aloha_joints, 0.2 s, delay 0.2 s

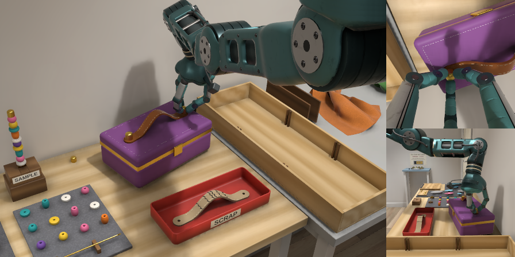R joints 31 59 30 -25 -97 -68, 567 -308 118, 22 11 -97, 78 58 24, 11, tips 0 -14 152, 12 7 151, -12 7 151. Torso joints 707. Base. Camera -95 508 754, 51 -66 -56, -78 -63 3
[0.538, 1.033, 0.525, -0.433, -1.699, -1.186, 0.08, 0.000, -0.014, 0.152, 0.012, 0.007, 0.151, -0.012, 0.007, 0.151, 0.707, 0.000, 0.000, 0.000]

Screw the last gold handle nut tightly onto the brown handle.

[0.553, 1.067, 0.455, -0.136, -1.904, -0.299, 0.00, 0.000, -0.003, 0.145, -0.001, -0.002, 0.143, 0.002, -0.002, 0.143, 0.707, 0.000, 0.000, 0.000]
